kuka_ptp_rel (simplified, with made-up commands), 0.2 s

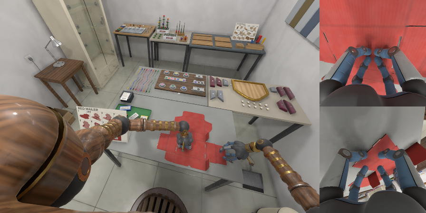R joints 63 48 -97 63 86 -68 -99, 621 -330 34, -6 51 -86, -12 85 51, 50, tips 0 -35 179, 35 0 179, 0 35 179, -35 0 179. L joints 32 44 -104 82 49 -64 23, 576 -22 23, 2 -20 -98, -79 59 -14, 19, tips 0 18 178, 20 0 179, 0 -20 179, -19 1 178. Torso joints 610. Base. Camera 105 26 1030, 60 23 -76, 36 -93 0

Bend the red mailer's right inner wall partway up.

R: PTP_REL {A1 0.04, A2 -0.03, A3 -0.06, A4 0.49, A5 -0.21, A6 0.01, A7 0.50}
R: GRIP(51.0)
L: GRIP(34.6)
L: SET_thumb({thumb_x 0.0, thumb_y 1.1, thumb_z 0.2})
L: SET_ring({ring_x -1.1, ring_y -1.1, ring_z 0.2})
